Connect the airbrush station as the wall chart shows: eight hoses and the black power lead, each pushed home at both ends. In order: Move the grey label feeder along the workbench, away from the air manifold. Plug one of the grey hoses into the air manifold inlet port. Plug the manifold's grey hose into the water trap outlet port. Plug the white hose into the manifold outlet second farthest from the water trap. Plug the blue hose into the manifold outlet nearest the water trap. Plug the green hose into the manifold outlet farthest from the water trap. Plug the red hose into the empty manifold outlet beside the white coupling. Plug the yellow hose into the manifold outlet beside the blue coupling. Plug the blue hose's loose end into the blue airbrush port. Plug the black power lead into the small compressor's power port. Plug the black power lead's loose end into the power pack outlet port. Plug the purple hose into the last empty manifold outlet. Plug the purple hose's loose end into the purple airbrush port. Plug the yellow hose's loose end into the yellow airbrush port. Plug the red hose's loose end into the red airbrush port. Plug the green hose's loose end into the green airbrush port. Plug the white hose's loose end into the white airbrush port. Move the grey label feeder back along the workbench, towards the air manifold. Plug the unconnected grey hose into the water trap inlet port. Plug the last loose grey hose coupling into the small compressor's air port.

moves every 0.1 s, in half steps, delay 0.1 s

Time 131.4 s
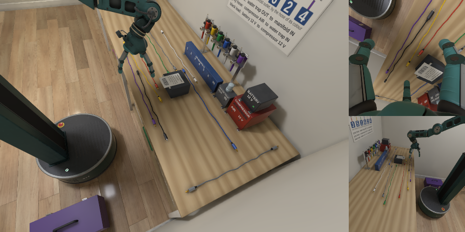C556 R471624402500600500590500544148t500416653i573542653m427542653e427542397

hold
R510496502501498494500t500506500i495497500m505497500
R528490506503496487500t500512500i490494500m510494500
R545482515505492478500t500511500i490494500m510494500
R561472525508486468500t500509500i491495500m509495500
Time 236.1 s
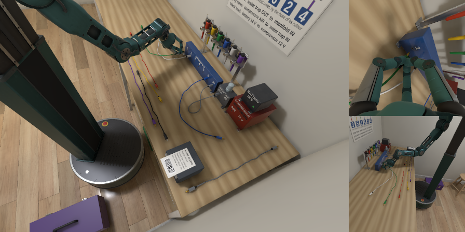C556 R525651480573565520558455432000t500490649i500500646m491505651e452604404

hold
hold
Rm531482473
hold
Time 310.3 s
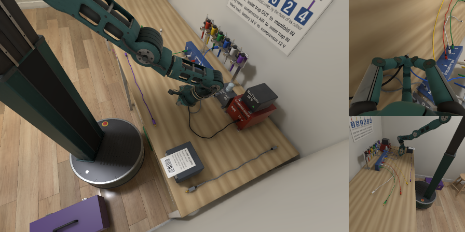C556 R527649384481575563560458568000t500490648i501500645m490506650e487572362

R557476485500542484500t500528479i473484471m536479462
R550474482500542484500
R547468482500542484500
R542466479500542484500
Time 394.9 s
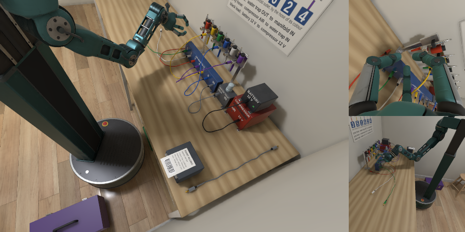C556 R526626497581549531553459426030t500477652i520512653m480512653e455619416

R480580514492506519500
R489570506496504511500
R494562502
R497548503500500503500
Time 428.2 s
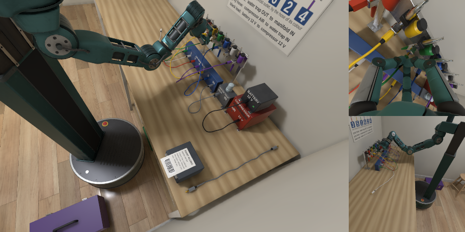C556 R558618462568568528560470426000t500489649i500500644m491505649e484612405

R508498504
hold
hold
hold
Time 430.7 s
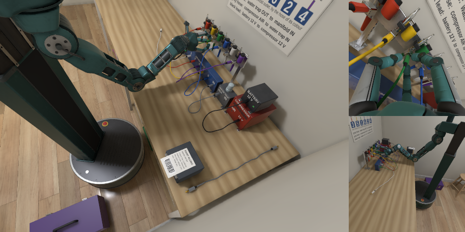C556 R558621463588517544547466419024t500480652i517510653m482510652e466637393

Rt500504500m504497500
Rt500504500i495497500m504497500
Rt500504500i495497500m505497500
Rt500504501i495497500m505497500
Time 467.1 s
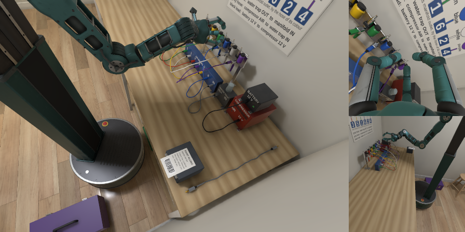C556 R561589429590518541544451425031t500476653i520512652m479512652e457593375

R500456500e500458500
R500458500e500458500
R500458500e500458500
R500460500e499458498
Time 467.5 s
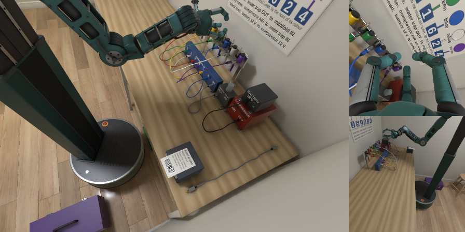C556 R561580429590518541544451425031t500476653i520512652m479512652e457584375

R500460500e499458498
R500466500e497458500
R499476498e496466498
R499488498e497482500
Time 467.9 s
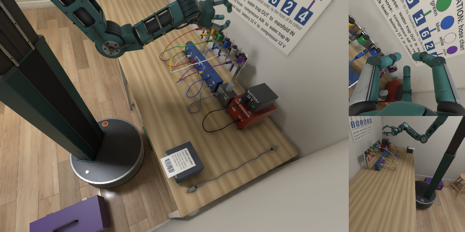C556 R561572429590517541544451425031t500476653i520512652m479512652e457576375

hold
hold
hold
hold
R500504482492500494500t500499500i501501500m499501500
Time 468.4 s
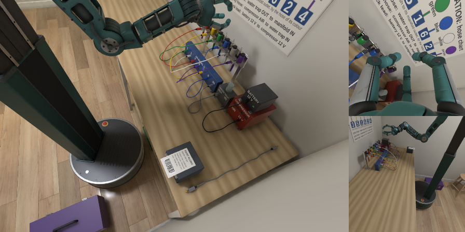C556 R561572429590518541544451425031t500476653i520512652m479512652e457573375

R500510462480500485500t500493500i506504500m494503500
R498518440470498478500t500488500i511506500m489506500
R496520426463498473500t500484500i514508500m486508500
R492528411453496471500t500483499i516509500m484509500
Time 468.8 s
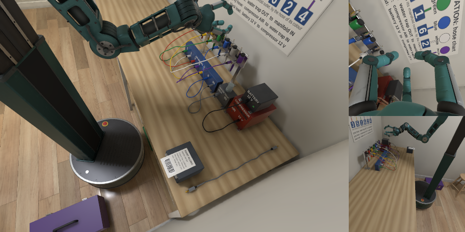C556 R561574420591513539538435435048t500467653i527516653m472516652e454575373

R487534405442494470500t500483499i516509500m484509500
R482538401437492474500t500483500i516509500m484509500
R476540404437488477500t500483500i516509500m484509500
R472544402435486481500t500482500i516509500m484509500
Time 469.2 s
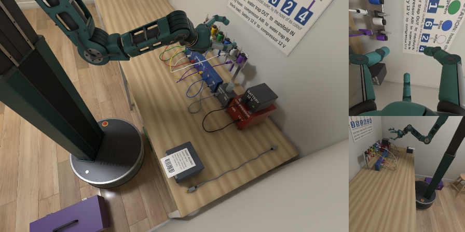C556 R558581400591511540524408470092t500445653i546527653m453527653e447578367

R470546403432486486500t500482500i516509500m484509500
R467548406432484493500t500481500i516509500m484509500
R466550404433480497500i514508499m486508499
R468550400434478505500t500492499
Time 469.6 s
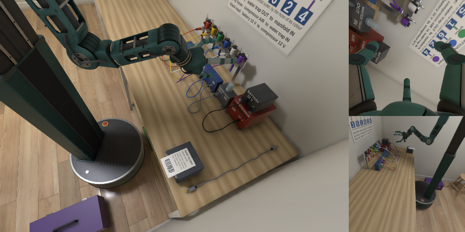C556 R551592379587523544516403519140t500421653i567539653m433539653e441579364

R471550397435478509500t500497500
R474550395437478515500
R474554395441478522500
R475556394445478527500
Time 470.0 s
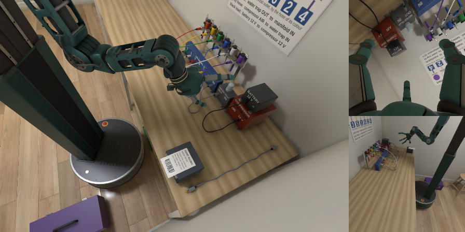C556 R544603358577549541515423562148t500416653i573542652m427542652e440579361

R477556395447478530500
R475556397451476535500
R475556397455476539500
R473552398456476544500
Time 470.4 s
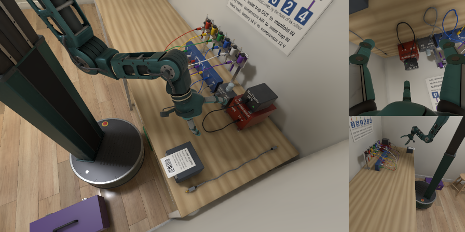C556 R538616335556577530515455588148t500416653i573542652m427542652e447577356

R472546396458476547500
R473538403463476546500
R470534413467476545500
R472530427473478540500
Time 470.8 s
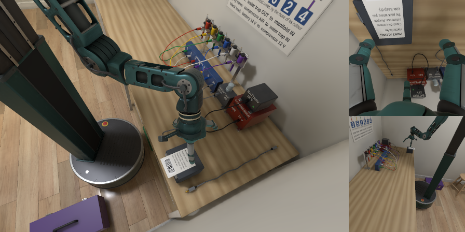C556 R531626314523597513508485599148t500416653i573542652m427542652e457572350

R476528442480482532500
R482530463486488521500
R489530480492494512500
R495518491
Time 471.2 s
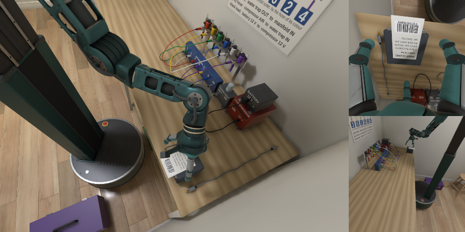C556 R525633302501600502498498600148t500416653i573542652m427542652e464567346

hold
R500500500
hold
hold
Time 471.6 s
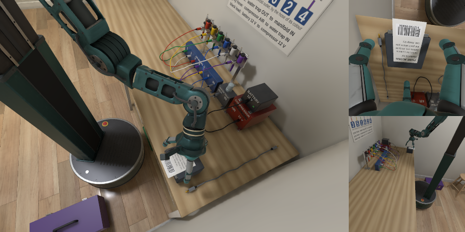C556 R525634302500600501498499600148t500416653i573542652m427542652e465567346

Rt500496498i504502499m497502499
Rt500488493i511506494m490506494
Rt500480487i517510489m483510489
Rt500481486i517510487m482510487
Rt500488489i512507490
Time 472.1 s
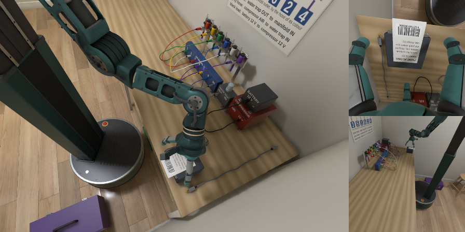C556 R525634302500600501498499600148t500404646i582548647m418547647e465567346

hold
Rt500498498
hold
Rt500503503i497499501m502499501
R506500501t500509507i492495505m508496504
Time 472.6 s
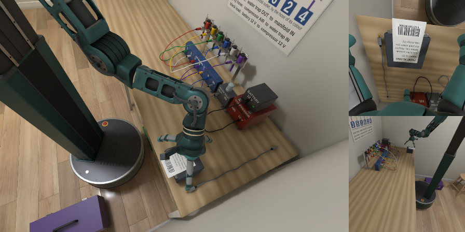C556 R525634302500600501498499600148t500392635i594554637m406554638e465567346

R510502502t500513510i489494508m510494507
R510518502t500511508i489494508m510494507
R504538502t500509507i493496505
R500542500t500506505i495497504m505497504
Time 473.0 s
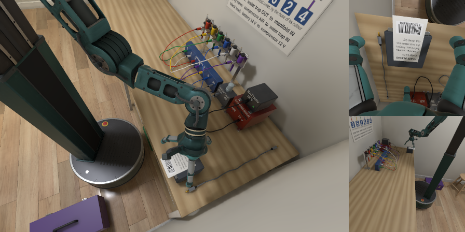C556 R527636302500600501498499600148t500404645i584549645m415549644e467566345

R500538500t500501501i497498503m504498503
R500534500i500500501m501499501
R500532500t500507502i488493505m512493505
R500526500t500501500i499499500m502499501
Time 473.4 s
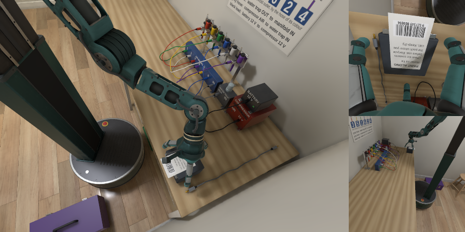C556 R527644302500600501498499600148t500408648i580546648m420546648e469564344

R500522500t500506502i490494504m508495504
R500516500t500499500i503502499m497502499
R500510500t500498500i504502499m496502499
R500506500i506504497
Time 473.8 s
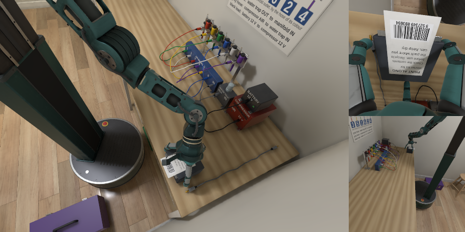C556 R527649302500600501498499600148t500413650i573542651m427542651e472561343

hold
Ri501501499
Rt500507503i497498502m504498502
Rt500509503i496498503m506497503
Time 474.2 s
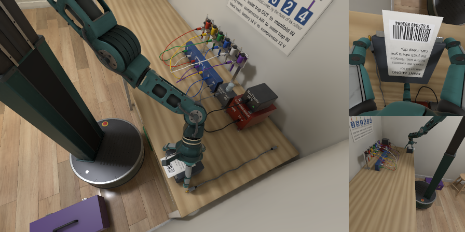C556 R527650302500600501498499600148t500410649i578545649m422545650e473561343

Rt500506503i496498503
Rt500501501i496497502m504498501
Ri499500500m503498500
Rt500501500m505497500
Rt500503500m505497500
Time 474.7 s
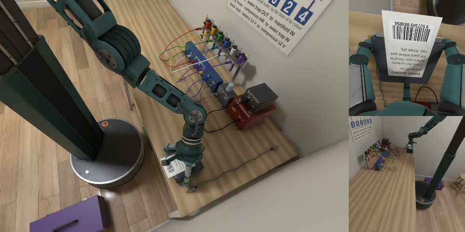C556 R527650302500600501498499600148t500417653i575543651m430540652e473561343

Rt500504500m505497500
Rt500504500m505497500
Rt500503500m505497500
Rt500503500m505497500
Rt500503500m505497500
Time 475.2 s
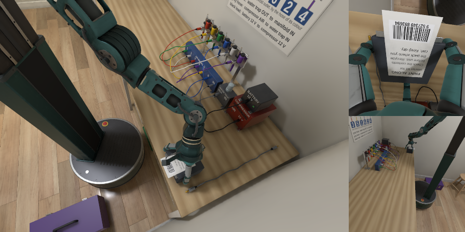C556 R527650302500600501498499600141t500422653i576544651m438536652e473561343

Rm505497500
Rt500502500m505497500
Rt500502500m505497500
Rt500502500m505497500
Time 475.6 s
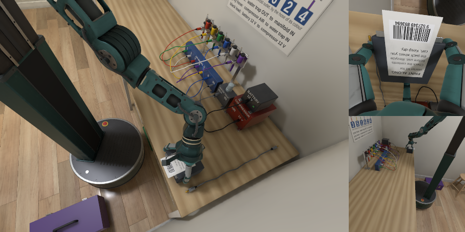C556 R527650302500600501498499600135t500425653i576544651m444532652e473561343

Rt500498500m505497500
Rm505497500
Rt500507501i491495503m510495500
Rt500527502i466481507m531482495
Rt500544498i444468502m550471483
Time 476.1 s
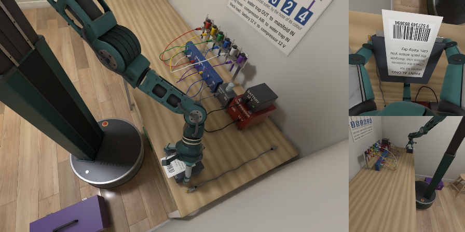C556 R527650302500600501498499600131t500425653i574543651m448530652e473561343

Rt500549495i439465497m555468476
R499500498498498501500i441466497
hold
R497500500
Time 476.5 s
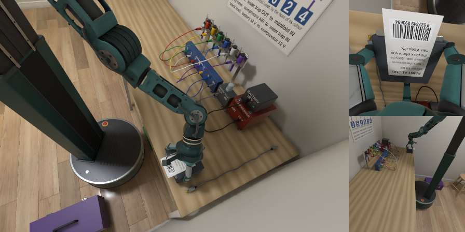C556 R527650302500600501498499600122t500428653i569540652m451528652e473560343

Rm554468477
hold
R497498500
R496488508
R491476520i442467498m553468477
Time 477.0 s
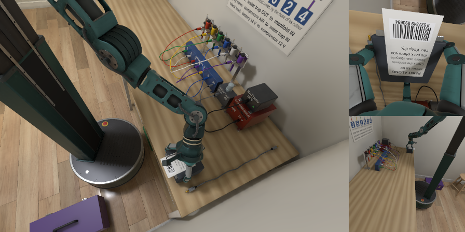C556 R527650302501600501498499600122t500428652i569540652m451528652e473560342

R487470544i442467498m553468477
R485464567i442467497m553468476
R485464579i441466495m552470476
R482454582499500498500
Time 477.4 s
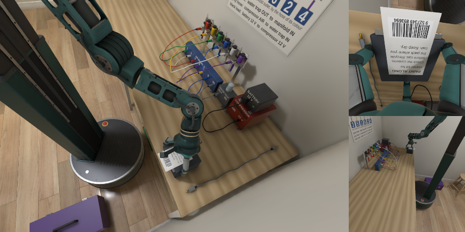C556 R524648310500600501498499600120t500427652i567539653m453527653e464568349

R482464579
R484474578
R479486579
R478486580
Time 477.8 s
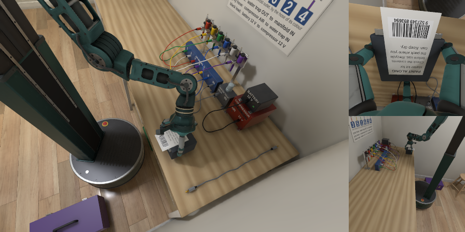C556 R520644327500600500498500600120t500426652i567539653m453527653e455574358

R478488580
R476488581
R475488580
R475486580
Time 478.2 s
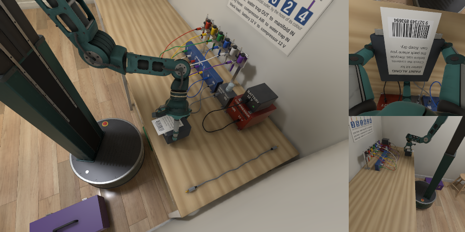C556 R515644344500600500498500600120t500426652i567539653m453527653e449577364

R472486580500502500500
R471486578
R468488578
R468486578
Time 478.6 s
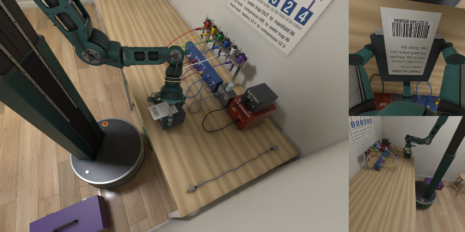C556 R509644361500600500499500600120t500426652i567539653m453527653e444579369

R466486579
R465488577
R465488575501500502500
R467486573
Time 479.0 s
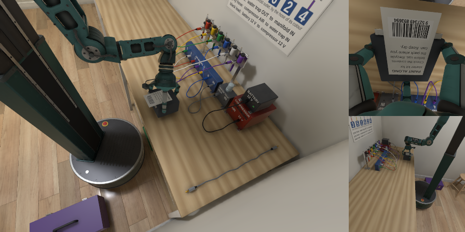C556 R503645377501600500499500600120t500426652i567539653m453527653e440579372

R469488569501502502500
R472492567
R478498559
R486502553
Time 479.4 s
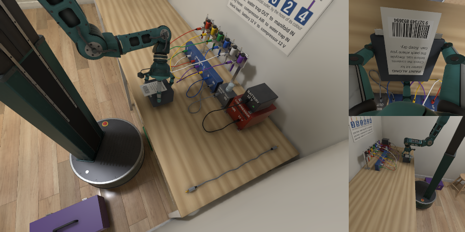C556 R496645392500600500500500600120t500426652i567539653m453527653e439579376

R508504538
R529504526
R542496517
R542490517
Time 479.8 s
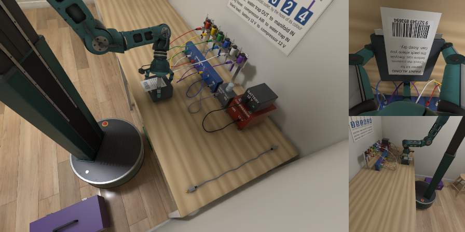C556 R497649401500600500500500600120t500426652i567539653m453527653e444577381

R540490517
R537490517
R531490513
R527490511
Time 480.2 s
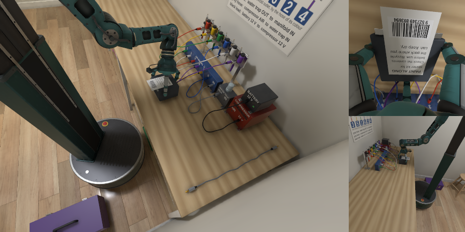C556 R505649404499600501499499600120t500426652i567539653m453527653e452573386

R522490508
R518490506
R512490506
hold
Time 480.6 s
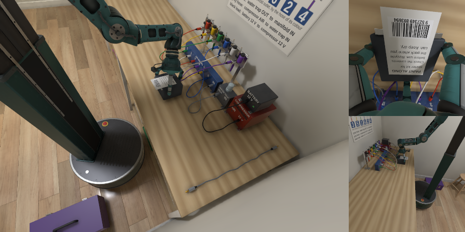C556 R509649406499600502499498600120t500426652i567539653m453527653e457570388

hold
hold
hold
R499488498500500500500
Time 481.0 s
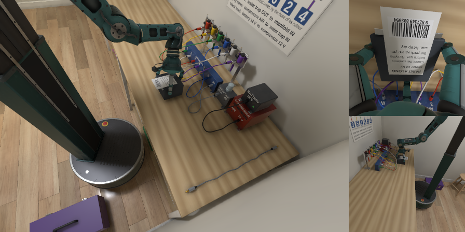C556 R510649406499600502499498600120t500426652i567539653m453527653e457570389

hold
hold
hold
R496486498500500500500
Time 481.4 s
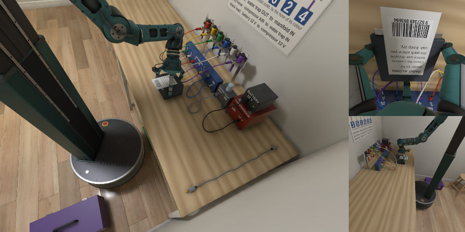C556 R510649406499600502499498600120t500426652i567539653m453527653e457570388

hold
hold
R500486500
hold
R500498500t500528502i467481504m531482493
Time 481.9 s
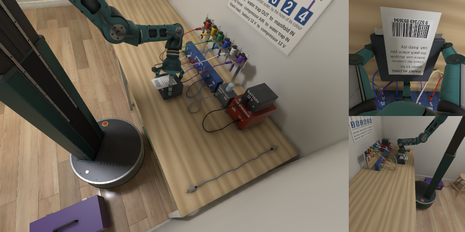C556 R510649406499600503499497600120t500426652i567539653m453527653e457570388

R501502502496502498500t500503500i497498501m503498500
R503500503t500499500i500500501m499500500
R503500503493502498500t500499500i501500501m499501500
Rt500499500i500500501m498501500
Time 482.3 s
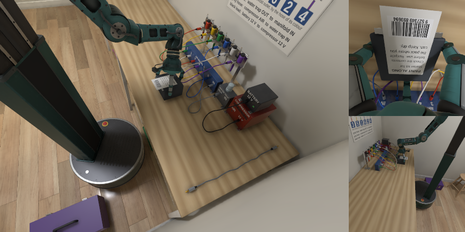C556 R510649406500600502499498600124t500424651i569540653m452527653e458569389

Rt500499501i500500501m497502500
Rt500496501i506504497m489506500
Rt500492501i513508492m480511500
R496502498t500489498i518511487m475514497
